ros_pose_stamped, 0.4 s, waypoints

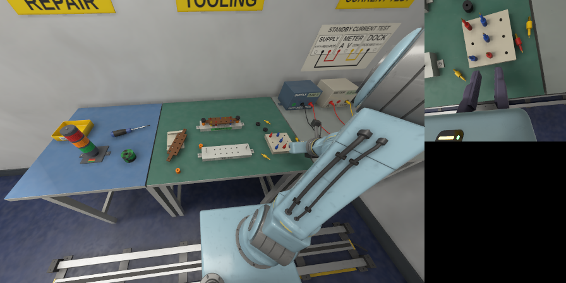R 365 -237 93, 65 0 -76, 0 -100 0, 24. Base. Camera 16 177 585, 64 -6 -77, -10 -100 0
pose: {position: {x: 0.3648, y: -0.2371, z: 0.0934}, orientation: {x: -0.938, y: 0.000, z: -0.346, w: 0.002}}
gripper: {position: 0.0241}
base: {forward: 0.0000, left: 0.0000, turn_left: 0.000}

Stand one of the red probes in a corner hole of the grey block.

pose: {position: {x: 0.4042, y: -0.2302, z: 0.0409}, orientation: {x: -0.938, y: -0.001, z: -0.345, w: 0.000}}
